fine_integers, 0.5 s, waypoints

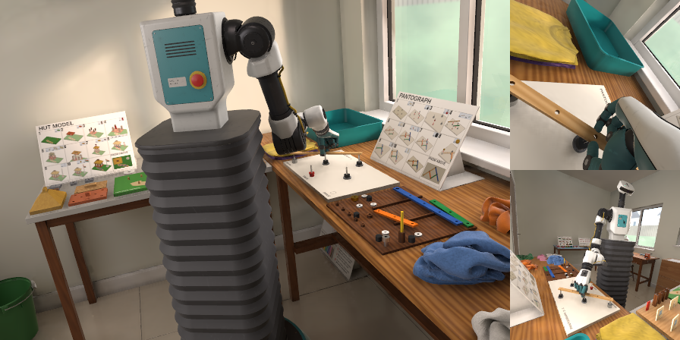R 505 -336 55, 2 -2 -100, 94 -33 2, 6, tips 18 32 106, 19 61 108, 6 45 63, -11 43 56, -22 41 51. Base. Camera -1211 -392 634, 92 19 -34, 16 -98 -12
50544,-33639,5493,25368,18039,-25,633,1773,3155,10627,1854,6106,10825,629,4472,6291,-1053,4312,5586,-2196,4149,5123,0,0,0

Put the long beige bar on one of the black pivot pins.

50541,-33603,4841,25338,18097,-29,0,1824,3642,10308,2002,5285,10444,629,4422,6356,-1029,4263,5592,-2136,4104,5163,2,0,4
